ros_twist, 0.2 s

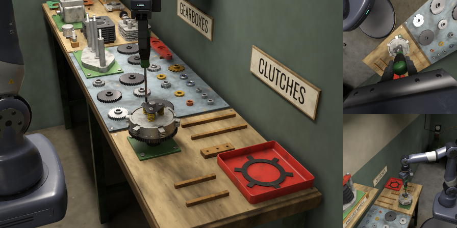R 429 120 305, 0 -1 -100, 39 92 -1, 32. Base. Camera 83 -880 715, 33 79 -51, 92 -39 0

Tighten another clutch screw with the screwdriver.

twist: {linear: {x: 0.004, y: 0.003, z: -0.017}, angular: {x: 0.01, y: 0.01, z: -1.05}}
gripper: {position: 0.021}
cmd_vel: {linear: {x: 0.000, y: 0.000}, angular: {z: 0.00}}
